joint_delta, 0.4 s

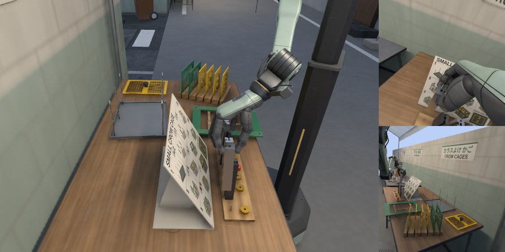R joints -102 33 92 -32 -99 70, 37 671 272, -13 26 -96, 90 43 0, 23, tips 20 36 148, 30 78 150, 8 78 150, -13 48 73. Torso joints 685. Base. Camera -148 1260 737, 40 -74 -55, -87 -49 3

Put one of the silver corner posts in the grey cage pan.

R561611463469404476485t502519494i499491497m499489496r500501496 B500500500
